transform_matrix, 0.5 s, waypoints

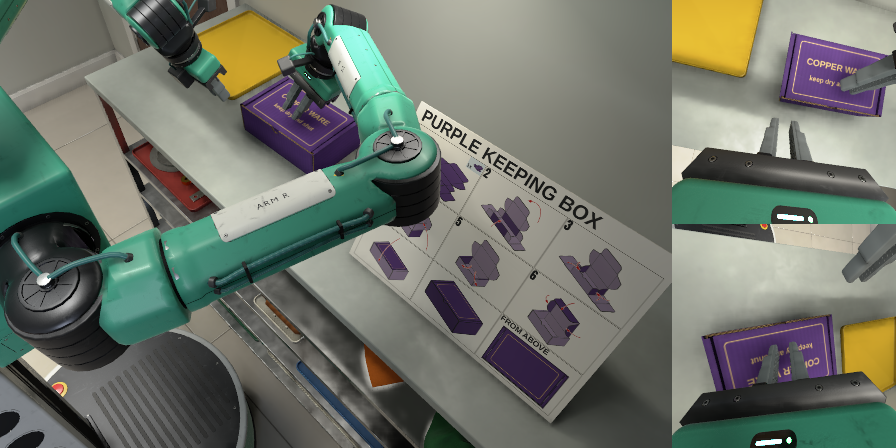R 593 26 105, -26 38 -89, -8 91 41, 16. L 493 129 141, 40 3 -91, 9 -100 0, 16. Base. Camera 87 -659 802, 42 46 -78, 74 -67 0
right matrix: -0.961 -0.082 -0.263 0.593 -0.181 0.908 0.377 0.026 0.208 0.410 -0.888 0.105; gripper: 0.016
left matrix: 0.910 0.086 0.405 0.493 0.079 -0.996 0.034 0.129 0.406 0.001 -0.914 0.141; gripper: 0.016
base: 0.000 0.000 0.000

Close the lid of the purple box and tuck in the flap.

right matrix: -0.963 -0.082 -0.258 0.596 -0.179 0.908 0.378 0.018 0.203 0.410 -0.889 0.118; gripper: 0.017
left matrix: 0.908 0.097 0.407 0.492 0.087 -0.995 0.044 0.141 0.410 -0.005 -0.912 0.146
